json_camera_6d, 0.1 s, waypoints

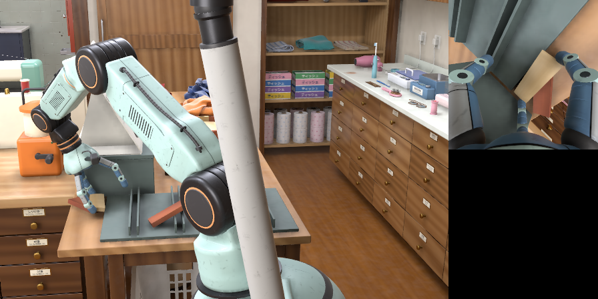R -325 119 1598, 45 83 34, -87 49 -4, 117, tips 0 -63 149, 61 30 148, -61 31 148. Base. Camera 633, 0 -95 -30
{"arm": {"position": [-0.325, 0.119, 1.598], "rotation": [0.204, 0.277, -0.939, -0.871, 0.490, -0.044], "gripper": 0.117, "thumb": [0.000, -0.063, 0.149], "index": [0.061, 0.030, 0.148], "middle": [-0.061, 0.031, 0.148]}, "base": [0.000, 0.000, 0.000]}

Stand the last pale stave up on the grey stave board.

{"arm": {"position": [-0.323, 0.097, 1.590], "rotation": [0.204, 0.277, -0.939, -0.871, 0.489, -0.044], "gripper": 0.102, "thumb": [0.000, -0.063, 0.149], "index": [0.049, 0.028, 0.149], "middle": [-0.049, 0.028, 0.149]}, "base": [-0.001, 0.000, 0.000]}
